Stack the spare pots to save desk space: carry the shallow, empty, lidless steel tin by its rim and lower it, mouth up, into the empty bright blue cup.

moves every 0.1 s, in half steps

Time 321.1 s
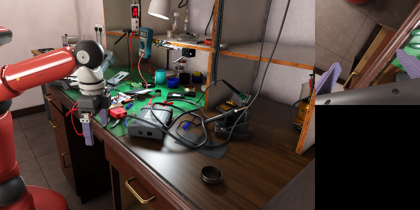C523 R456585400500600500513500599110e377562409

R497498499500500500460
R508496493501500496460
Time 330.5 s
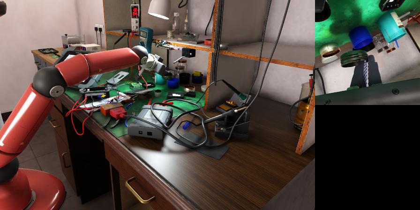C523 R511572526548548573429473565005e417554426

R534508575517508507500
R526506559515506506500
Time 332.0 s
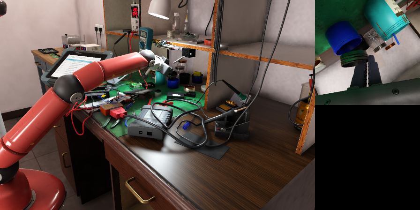C523 R518574540549543576434462564005e424563438

R509500509508508510500
R513504513509510516500
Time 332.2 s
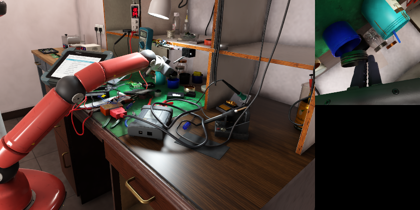C523 R519574541549543576438456565005e424564440

R512506511510510518500
R508510506510510518500
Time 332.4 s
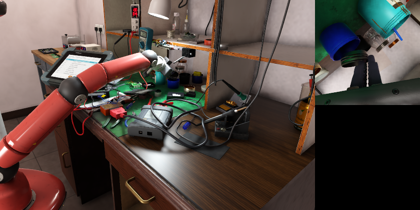C523 R521575542549543575444450566005e426566442

R506512500510510518500
R503512497508508516500
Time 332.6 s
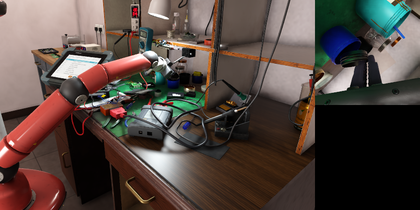C523 R521576542549544575448445566005e426567443

R501516497507508515500
R499518498503506509500
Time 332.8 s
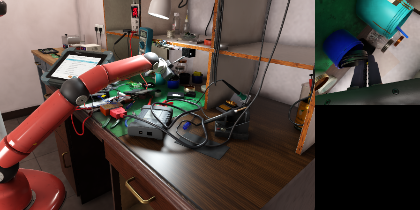C523 R522579542549545575454440566005e426568443

R499518496500502506500
R499520496
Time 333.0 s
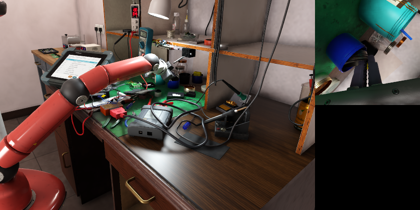C523 R522581542548546574456440566005e426568443

R499518498499500503500
R497510499
